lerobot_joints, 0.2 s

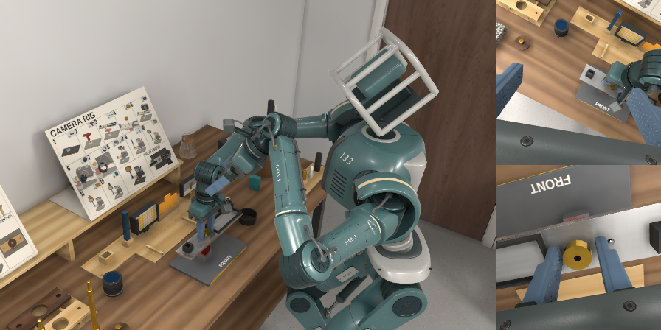R joints 80 6 -84 74 -102 90 -82, 494 28 115, 2 2 -100, 51 86 2, 36. L joints 96 51 -50 120 83 -102 -130, 446 194 426, 62 -16 -77, -25 -97 1, 110. Torso joints 336. Base. Camera 385 1238 1120, 0 -85 -53, -100 -3 5
{"right_j1.pos": 79.8, "right_j2.pos": 6.5, "right_j3.pos": -84.3, "right_j4.pos": 74.4, "right_j5.pos": -101.6, "right_j6.pos": 90.3, "right_j7.pos": -82.0, "right_grip.pos": 32, "left_j1.pos": 95.7, "left_j2.pos": 51.0, "left_j3.pos": -50.1, "left_j4.pos": 119.6, "left_j5.pos": 82.7, "left_j6.pos": -102.4, "left_j7.pos": -130.4, "left_grip.pos": 100, "t1.pos": 336.1, "forward.pos": 0.0, "left.pos": 0.0, "turn_left.pos": 0.0}

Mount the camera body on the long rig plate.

{"right_j1.pos": 80.5, "right_j2.pos": 6.4, "right_j3.pos": -85.2, "right_j4.pos": 74.3, "right_j5.pos": -100.8, "right_j6.pos": 89.8, "right_j7.pos": -96.8, "right_grip.pos": 32, "left_j1.pos": 95.7, "left_j2.pos": 50.9, "left_j3.pos": -50.1, "left_j4.pos": 119.6, "left_j5.pos": 82.7, "left_j6.pos": -102.4, "left_j7.pos": -130.3, "left_grip.pos": 100, "t1.pos": 336.1, "forward.pos": -0.1, "left.pos": 0.3, "turn_left.pos": 0.0}
